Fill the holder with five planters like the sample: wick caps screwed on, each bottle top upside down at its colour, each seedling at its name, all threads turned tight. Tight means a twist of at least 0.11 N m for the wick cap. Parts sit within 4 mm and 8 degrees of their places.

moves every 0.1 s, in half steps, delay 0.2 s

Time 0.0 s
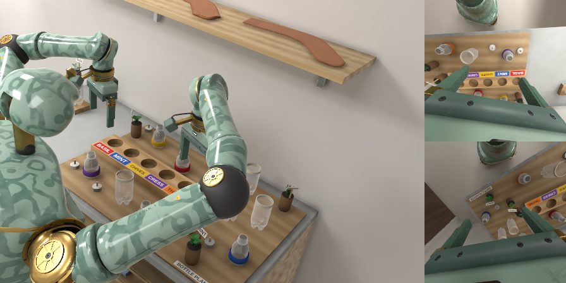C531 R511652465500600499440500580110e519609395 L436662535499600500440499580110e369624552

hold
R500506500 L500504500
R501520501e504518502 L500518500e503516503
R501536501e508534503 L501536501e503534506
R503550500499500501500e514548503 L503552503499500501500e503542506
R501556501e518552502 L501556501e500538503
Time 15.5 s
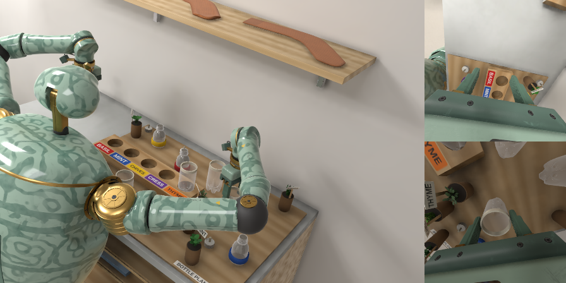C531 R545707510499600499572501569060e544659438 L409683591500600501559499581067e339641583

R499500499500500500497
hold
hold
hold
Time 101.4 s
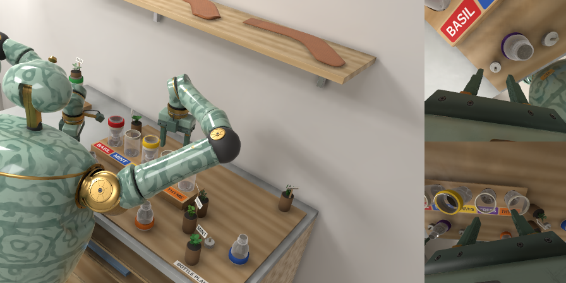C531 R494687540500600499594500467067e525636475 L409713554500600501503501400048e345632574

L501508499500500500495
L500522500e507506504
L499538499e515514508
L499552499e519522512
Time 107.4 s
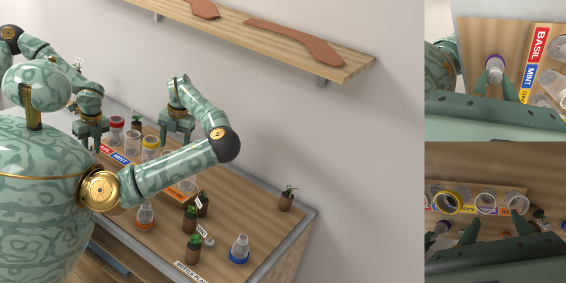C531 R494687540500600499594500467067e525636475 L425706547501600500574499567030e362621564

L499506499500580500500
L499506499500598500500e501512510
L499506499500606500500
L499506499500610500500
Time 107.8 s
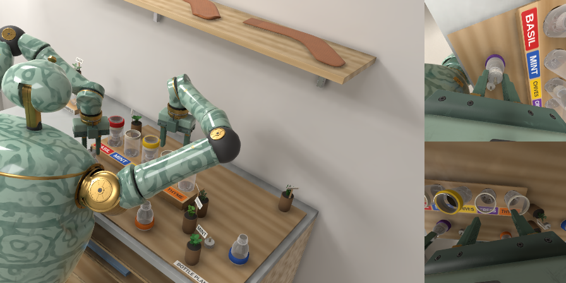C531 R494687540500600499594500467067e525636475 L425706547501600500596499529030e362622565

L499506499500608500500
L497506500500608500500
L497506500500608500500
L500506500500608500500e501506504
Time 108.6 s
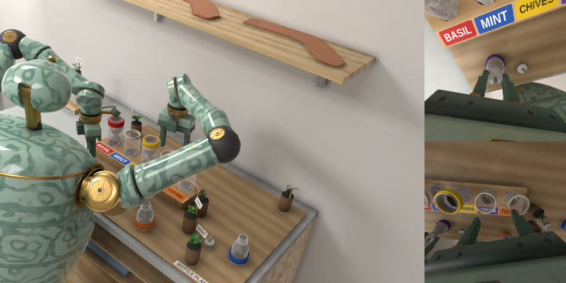C531 R494687540500600499594500467067e525636475 L425706547500600500528500404030e361626568

L499506501501608499500
L499506501500610500500
L499506501500610500500
L500506500500608500500e501502501
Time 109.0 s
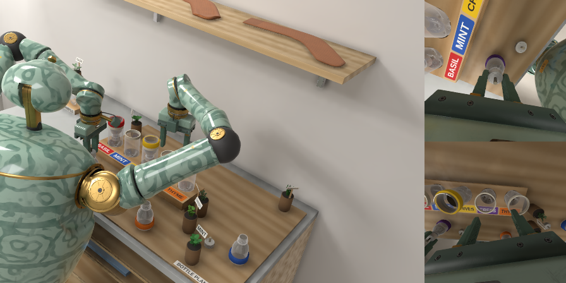C531 R494687540500600499594500467067e525636475 L425706547500600500444500417030e361629570

L500506500501608499500
L500506500501608499500
L499506501500608500500
L500506500500608500500
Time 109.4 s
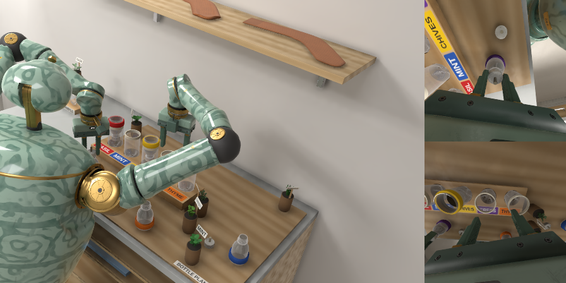C531 R494687540500600499594500467067e525636475 L425706547501600500404501471030e361629570

L500506500500608500500
L500506500501610499500
L500506500501610499500
L500506500500606500500e503502500
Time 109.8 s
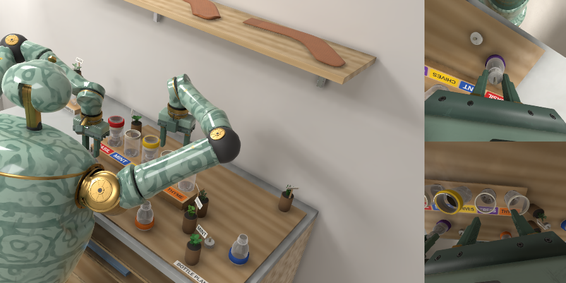C531 R494687540500600499594500467067e525636475 L425706547500600500417500556030e361631572

L500506500500596500500
L500506500500578500500
L500506500500546500500
L500506500500518500500
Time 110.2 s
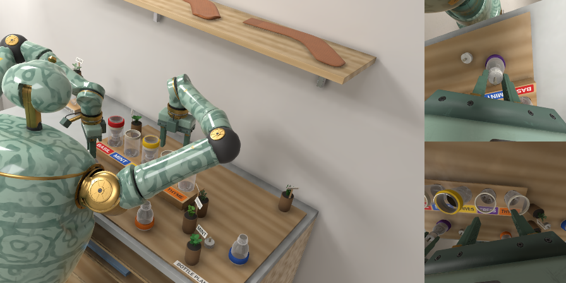C531 R494687540500600499594500467067e525636475 L425707547500600500466500594030e361631572

hold
hold
R490490501507488510500 L501484501497498494500
R479478504515476525500 L506460503493496484500
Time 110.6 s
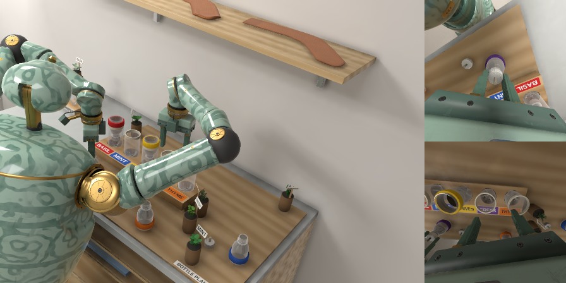C531 R494687540500600499594500467067e525636475 L425707547500600500479500598030e361632572

R464462506524462540500 L518428505481488463500
R452450507534450551500 L528404507468482440500
R446442510545444557500 L535386511457478422500e370564531
R444436511555446558500 L539378515449476413500e377588527
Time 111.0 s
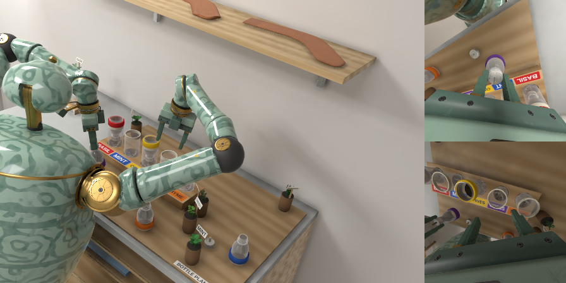C531 R489681541477597510597524489067e528640471 L429696548520598492474513596030e353632574

R446432510565448557500e512536475 L539368515441478410500e396604521
R446430507569454553500e517552465 L535366520438482413500e424610516
R447426505576460552500 L529370519438486419500e454606513
R453426506580466551500 L523384519442490426500e480600511
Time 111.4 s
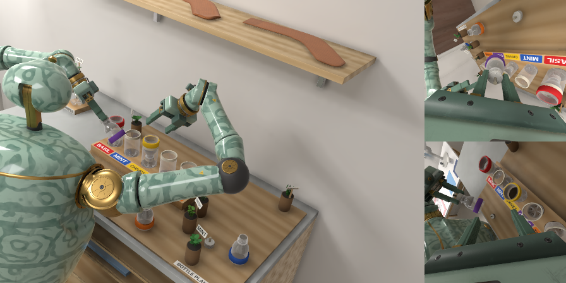C531 R475666543431566529570553547067e534653462 L437667551579552467487566574030e325654580

R456426506582476547500 L515412516457494445500
R459432503576484544500 L508440512472498461500
R470446500561492533500 L504468504485500478500
R482464501542498524500
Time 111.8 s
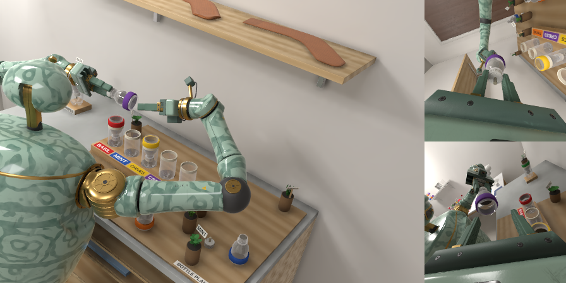C531 R467652545411524538544537582067e535661458 L441649555592508462513585551030e322668581

R489482500521500513500 L501498499499500499500
R494494500508500506500 L500498497
hold
hold
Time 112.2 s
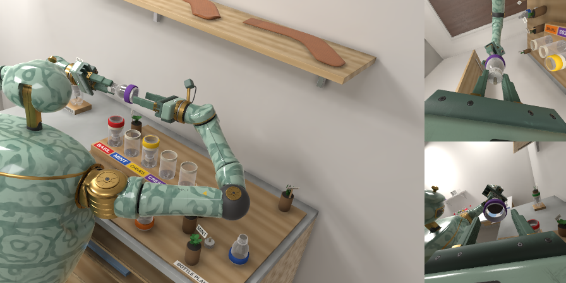C531 R463646545408500539539520590067e536667458 L441646555592500462519586547030e324672582

R480498505500498500500
R463498513
R456500517
R460500516
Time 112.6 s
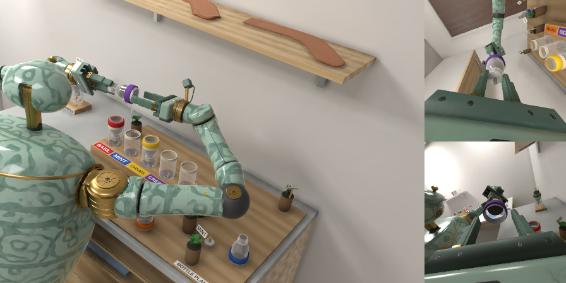C531 R461646546408500539538520590067e536667459 L441646555592500462519586547030e324672582

R477498508
hold
R499500499
R499500499500500500497
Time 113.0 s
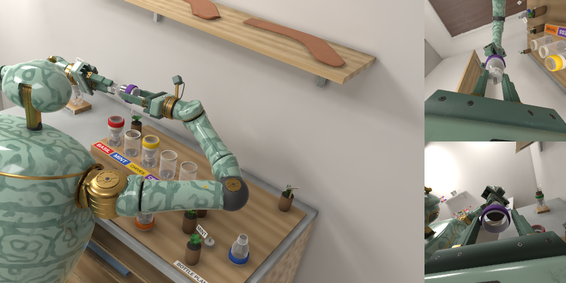C531 R454646549408500539538520590067e536666465 L441646555592500462519586547030e324672582

hold
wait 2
R500498497500500500497
R499500499500500500497
R499500499
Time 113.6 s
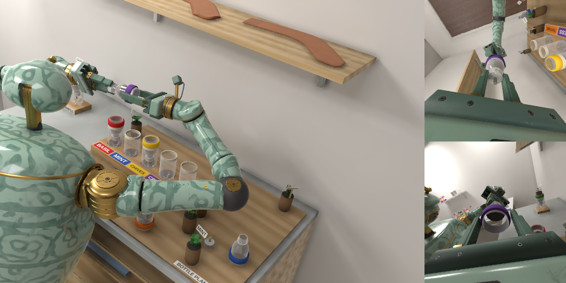C531 R454646549408500538538520590064e536666465 L441646555592500462519586547030e324672582

R500500500500500500497
hold
R499498499500500500497
hold
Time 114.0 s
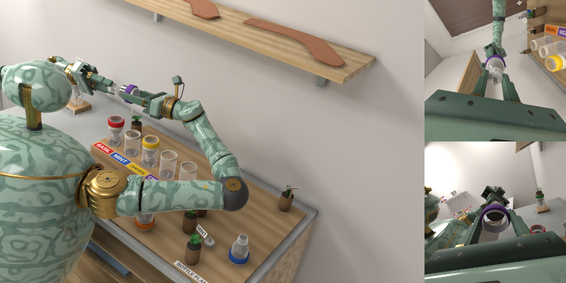C531 R454646549408500539538520590059e536666465 L441646555592500461519586547030e324672582

R499498499500500500497
R499500499500500500497
R500500497500500500497
R500498497500500500497
R499498499500500500497
R500498500500500500497e500494497
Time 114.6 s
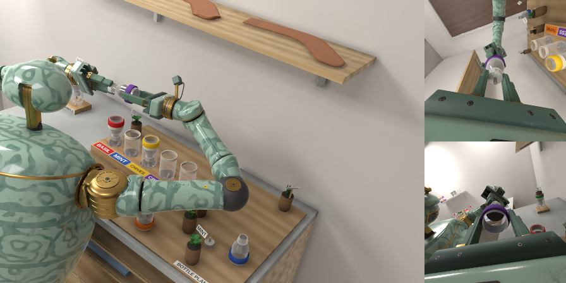C531 R454646549408500539538520590056e536666465 L441646555592500461519586547030e324672582

R500500500500500500497e499490499
R499498499500500500497e499494501
R499498499500500500497
R499498499500500500497
